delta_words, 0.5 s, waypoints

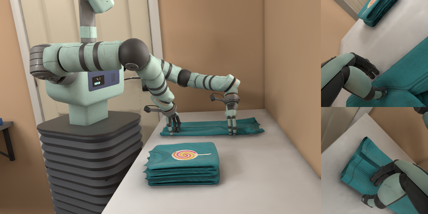R 23 372 1088, 0 100 0, 46 0 89, 30, tips 12 18 104, 18 61 105, 3 60 105. L 258 372 1034, 0 100 1, 11 -1 99, 30, tips 13 -18 105, 18 -61 105, 3 -61 105. Base. Camera 391, -2 23 97, 100 9 0

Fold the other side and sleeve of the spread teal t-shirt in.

R right 2 near 1 open 1t500500500i500499500m500500500 L down 1 close 1t499500500i500500500m500500500 B500500500
